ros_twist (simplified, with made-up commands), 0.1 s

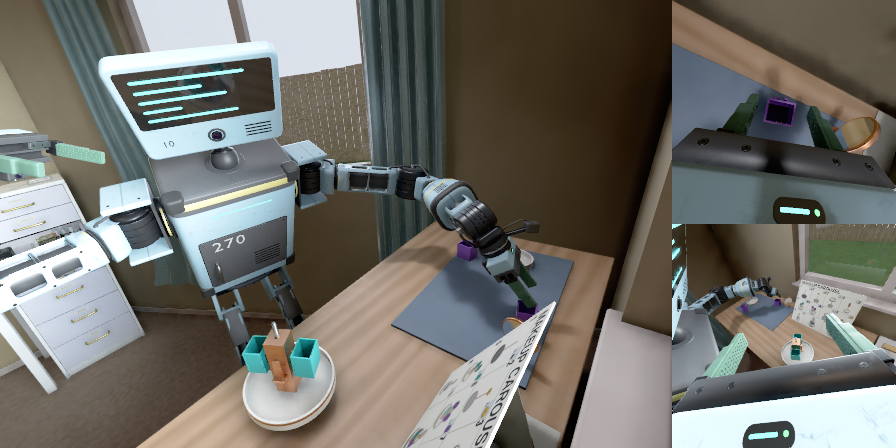R 342 -266 547, 48 81 -34, 87 -49 6, 110. L 675 480 107, 52 28 -81, 48 -88 0, 68. Base. Camera 965 -141 589, -81 42 -40, 51 85 -14

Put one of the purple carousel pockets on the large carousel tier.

right_twist: {linear: {x: 0.000, y: 0.000, z: 0.000}, angular: {x: 0.00, y: 0.00, z: 0.00}}
right_gripper: {position: 0.110}
left_twist: {linear: {x: 0.001, y: 0.002, z: -0.091}, angular: {x: 0.00, y: 0.00, z: 0.00}}
left_gripper: {position: 0.068}
cmd_vel: {linear: {x: 0.000, y: 0.000}, angular: {z: 0.00}}
